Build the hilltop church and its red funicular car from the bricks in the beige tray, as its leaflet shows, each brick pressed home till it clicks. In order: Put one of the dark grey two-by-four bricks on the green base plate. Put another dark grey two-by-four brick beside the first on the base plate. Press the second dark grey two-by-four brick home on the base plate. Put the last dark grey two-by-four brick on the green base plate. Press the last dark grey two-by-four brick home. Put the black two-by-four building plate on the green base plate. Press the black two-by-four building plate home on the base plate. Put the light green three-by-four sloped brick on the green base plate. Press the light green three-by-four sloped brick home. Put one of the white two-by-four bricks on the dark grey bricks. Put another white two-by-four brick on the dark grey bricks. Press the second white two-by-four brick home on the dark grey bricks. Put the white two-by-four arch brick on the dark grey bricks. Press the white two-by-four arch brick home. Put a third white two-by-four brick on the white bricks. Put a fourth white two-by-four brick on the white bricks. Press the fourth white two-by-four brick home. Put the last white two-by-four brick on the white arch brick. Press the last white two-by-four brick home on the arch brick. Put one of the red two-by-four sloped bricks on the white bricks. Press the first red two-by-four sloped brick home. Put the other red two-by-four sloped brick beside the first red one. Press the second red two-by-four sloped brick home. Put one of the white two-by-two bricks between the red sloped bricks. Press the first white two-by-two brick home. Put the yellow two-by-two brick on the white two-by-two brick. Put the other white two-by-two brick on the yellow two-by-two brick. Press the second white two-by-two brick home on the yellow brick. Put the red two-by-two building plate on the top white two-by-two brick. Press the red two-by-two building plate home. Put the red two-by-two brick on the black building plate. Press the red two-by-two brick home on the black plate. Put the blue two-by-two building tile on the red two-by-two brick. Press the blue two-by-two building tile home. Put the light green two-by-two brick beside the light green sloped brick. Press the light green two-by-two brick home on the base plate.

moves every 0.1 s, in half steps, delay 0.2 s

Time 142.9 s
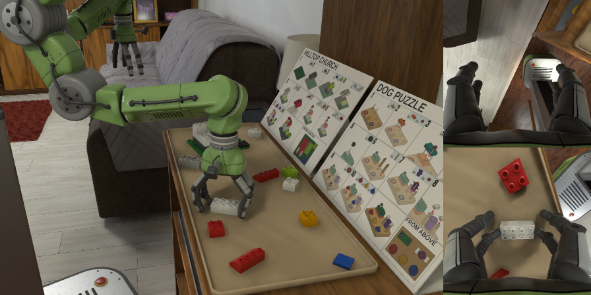C524 R499625447500600500404500527075t519455646i518546646m482539647r482462646e423563459 L416584610500600500556500417126t518574647i518426647m482426647r482574647e375545550

Rm500489499r500511500
Rm500488499r500513499
Rm500487498r500512498
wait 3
R498496516500496500500
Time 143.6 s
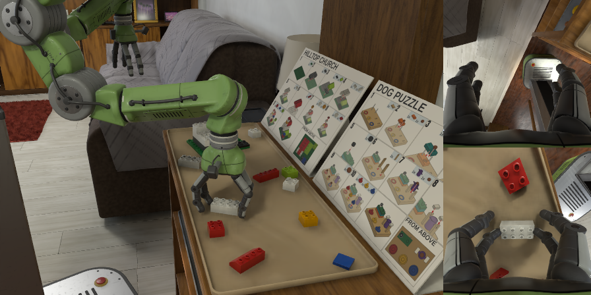C524 R499624447500600500404500526075t519455646i518546646m482537647r482462648e423563459 L416584610500600500556500417126t518574647i518426647m482426647r482574647e375545550

R494492536500492500500
R491486566500486500500
R489480596500478500500
R487472616500472500500
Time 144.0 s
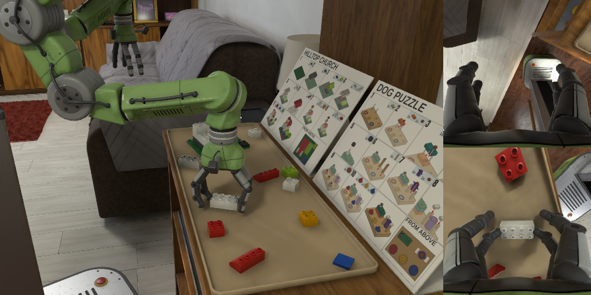C524 R498623455500600499402500520075t519455646i518546646m482537647r482462648e421562459 L416584610500600500556500417126t518574647i518426647m482426647r482574647e375545550

R485466624502470500500
R485460628502472500500
R485458628502472500500
R485462628502470500500
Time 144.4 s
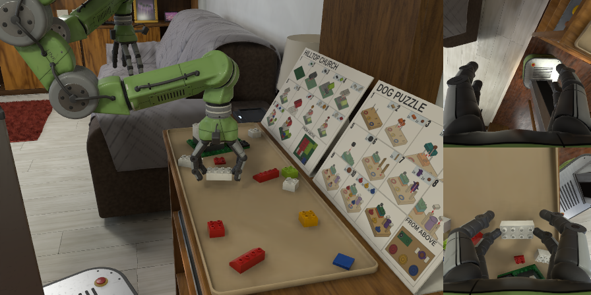C524 R496616482501600498400501499075t519455646i518546646m482537647r482462648e423561459 L416584610500600500556500417126t518574647i518426647m482426647r482574647e375545550

R485466630504470502500
R485474630504470502500
R485482628502470500500
R485492620502472500500
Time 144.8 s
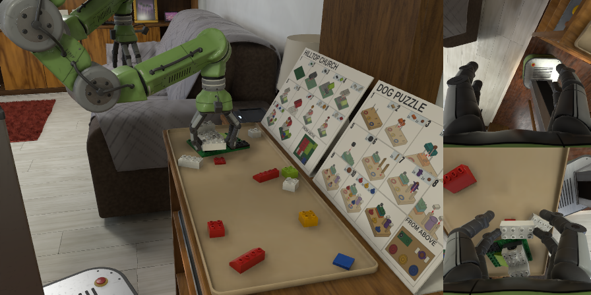C524 R493609511501600498403500477075t519455646i518546646m482537647r482462648e432559466 L416584610500600500556500417126t518574647i518426647m482426647r482574647e375545550

R487500608504476500500
R491510578504482500500
R495516548502488500500
R498512522
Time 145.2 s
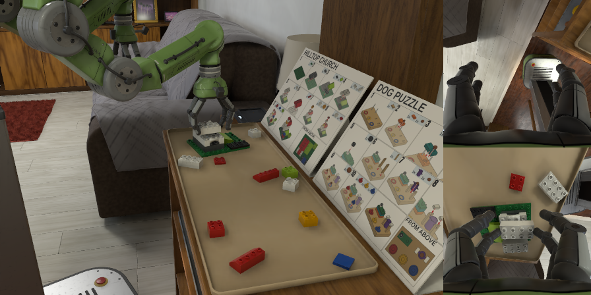C524 R490610535501600498409500459075t519455646i518546646m482537647r482462648e439558477 L416584611500600500556500417126t518574647i518426647m482426647r482574647e374545550

hold
hold
R498498496502500500500
hold
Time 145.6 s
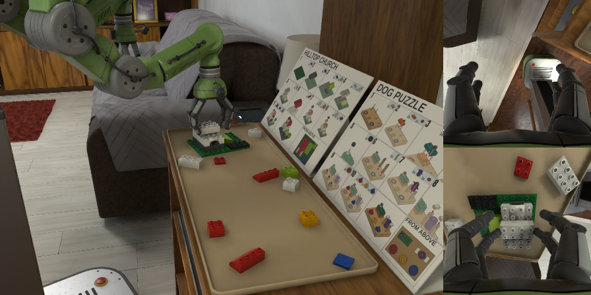C524 R490611537501600499410500457075t519455646i518546646m482537647r482462648e440558479 L416584611500600500556500417126t518574647i518426647m482426647r482574647e374545550

hold
R500500502
R498502504
R498502502
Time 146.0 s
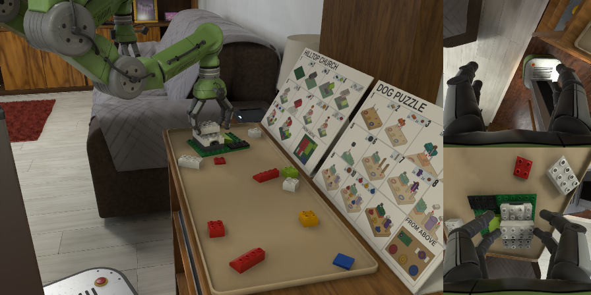C524 R490611537501600499410501457075t519455646i518546646m482537647r482462648e440558479 L416584611500600500556500417126t518574647i518426647m482426647r482574647e374545550

R498502500
R498502500
R498504500
R498504498
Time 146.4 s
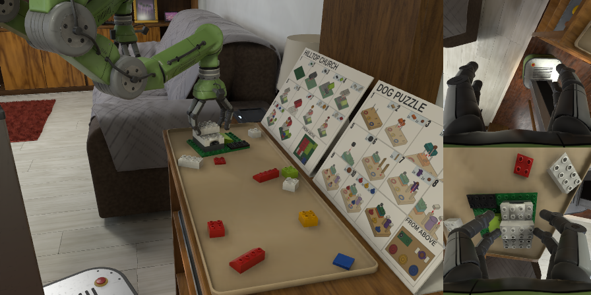C524 R490612537501600499410500457075t519455646i518546646m482537647r482462648e440558479 L416584611500600500556500417126t518574647i518426647m482426647r482574647e374545550

R500504498
hold
hold
R498502498m500511500r500491500
Rm500515500r500485500
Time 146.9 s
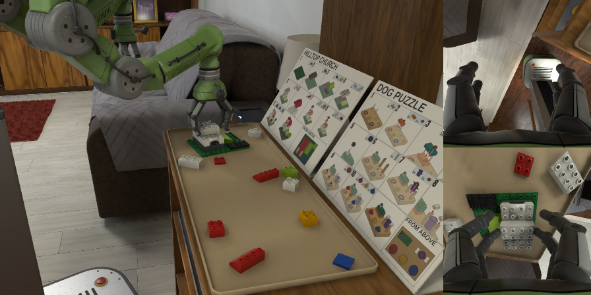C524 R490612537501600500410501457075t519455646i518546646m482537647r482462647e440558479 L416584610500600500556500417126t518574647i518426647m482426647r482574647e374545550

Rm500515500r500485500
Rm500508499r500492499
Rm500500499r500501499
Rm500496500r500504500
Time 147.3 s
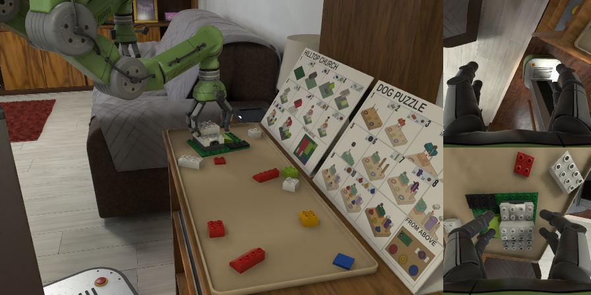C524 R490613537501600499410500457075t519455646i518546646m482552647r482448647e440559479 L416584611500600500556500417126t518574647i518426647m482426647r482574647e374545550

Rr500504500
hold
Rm500499500
hold
hold
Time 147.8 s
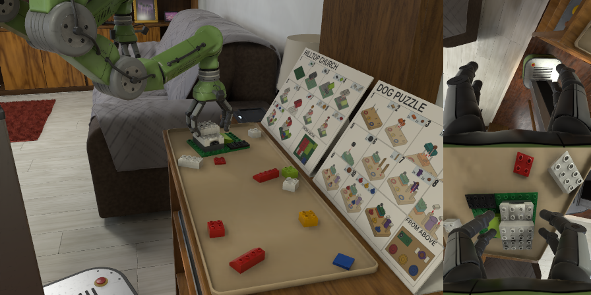C524 R490613537501600499410501457075t519455646i518546646m482548647r482452647e440559479 L416584611500600500556500417126t518574647i518426647m482426647r482574647e374545550

R498492504502488500500
R498484510502474498500
R496474520502454496500
R494468532504434496500
R494470538504422498500
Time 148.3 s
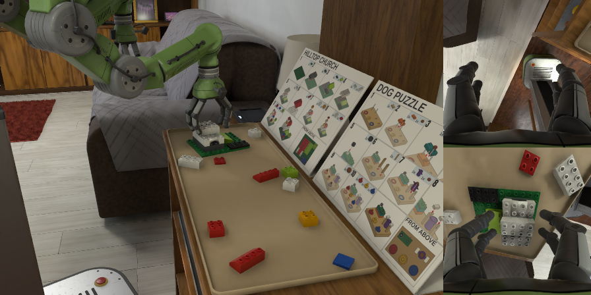C524 R490609541502600501424503435075t519455646i518546646m482548647r482452647e440557480 L416584611500600500556500417126t518574647i518426647m482426647r482574647e374545550

R494478538504418498500
R494488536506420498500
R496498534508426498500
R496504524506444500500
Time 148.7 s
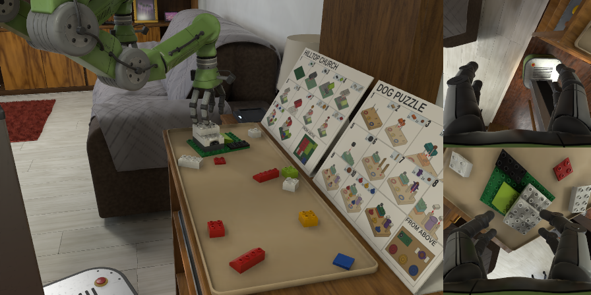C524 R489605549502600505468506405075t519455646i518546646m482548647r482452647e442554484 L416584611500600500556500417126t518574647i518426647m482426647r482574647e374545550

R496508514504466500500
R498510506502484500500
R498516500
R500524500
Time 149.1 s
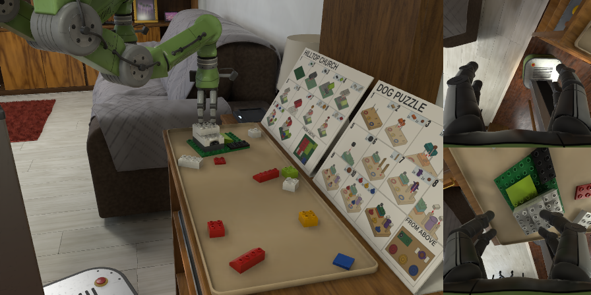C524 R488607553500600508498508400075t519455646i518546646m482548647r482452647e443553486 L416584611500600500556500417126t518574647i518426647m482426647r482574647e374545550

R500534502
R500544500m500498501
R500546500m500494502
R498546498
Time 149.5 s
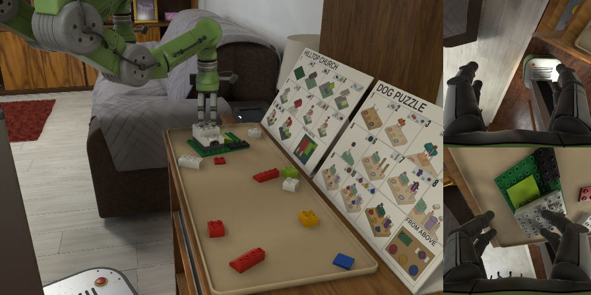C524 R488609554500600507498507400079t519455646i518549645m482552645r482452647e444553488 L415584610500600500556500417126t518574647i518426647m482426647r482574647e375545550

R498540494m500494504
R498512488m500494504
R498484484
R498480490m500496501
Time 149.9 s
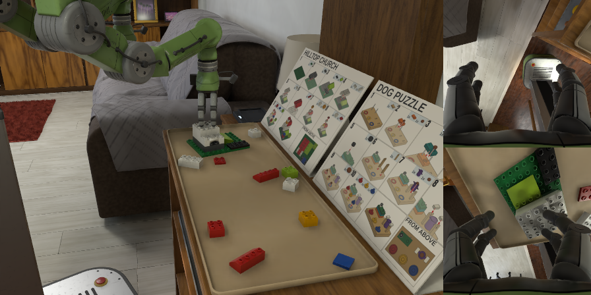C524 R488609554499600504498504400077t519455646i518547646m482549647r482452647e444553489 L416584611500600500556500417126t518574647i518426647m482426647r482574647e374546550

R500484494
Rm500500499
hold
R498498498502502498500m500500499r500502499
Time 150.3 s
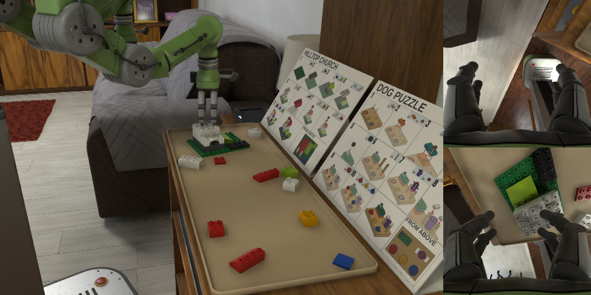C524 R488607553500600508498508400076t519454646i518546646m482547647r482452647e443553486 L416584610500600500556500417126t518574647i518426647m482426647r482574647e374545550

R500496490500510498500
R500492480500522500500m500499500r500501500
R498492460500542498500
R495494442500558496500
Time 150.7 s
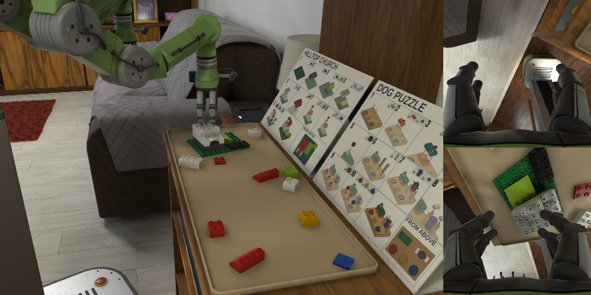C524 R488606551501600508490508401076t519454646i518546646m482546646r482454646e442554484 L416584611500600500556500417126t518574647i518426647m482426647r482574647e374545550

R493496432500570496500
R495498426498576496500
R495500426496578496500
R497502426496580496500
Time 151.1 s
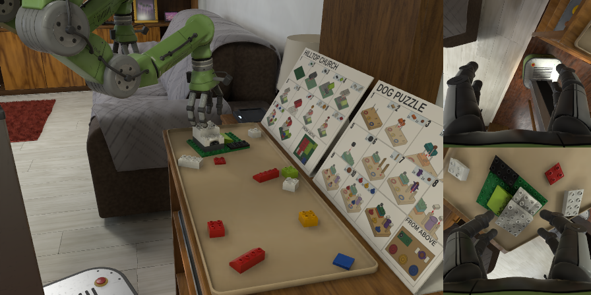C524 R487605537508599506443510418076t519454646i518546646m482546647r482454647e435558474 L416584610500600500556500417126t518574647i518426647m482426647r482574647e374545550

R497506426496580498500
R495510426496580498500
R495520426494580498500
R497530426494578500500
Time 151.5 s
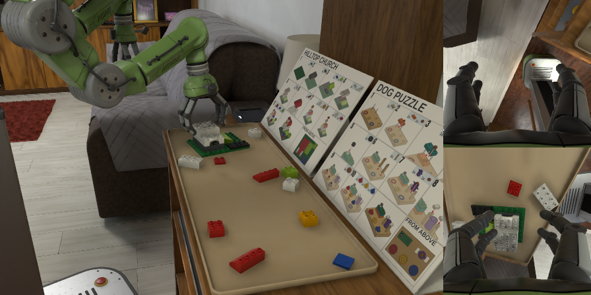C524 R487606521512599498407510466076t519454646i518546646m482546647r482454647e429560466 L416584611500600500556500417126t518574647i518426647m482426647r482574647e374545550

R497536432494574500500
R497538438494566500500
R498528454496548500500
R498516472496530500500
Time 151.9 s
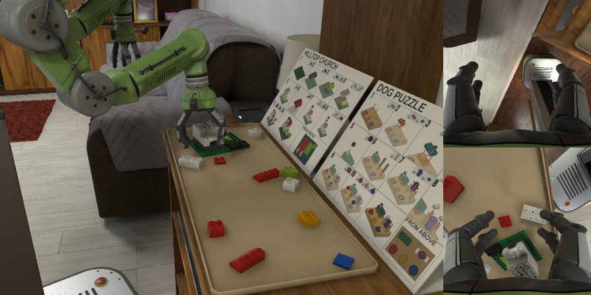C524 R486613506508599489403510520076t519454646i518546646m482546647r482454647e425563461 L416584610500600500556500417126t518574647i518426647m482426647r482574647e375545550

R498506486
hold
R498500500500500500500
hold
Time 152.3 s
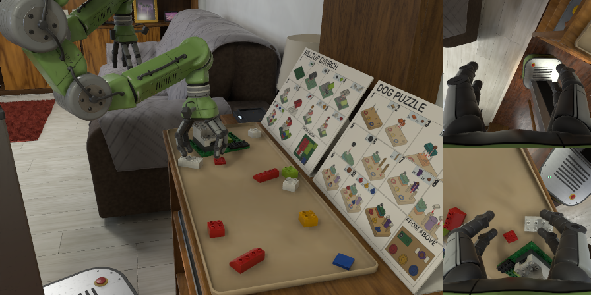C524 R486616502506599486406510533076t519454646i518546646m482546647r482454647e424563460 L416584611500600500556500417126t518574647i518426647m482426647r482574647e375545550

hold
R500514498
R500528498
R498524498
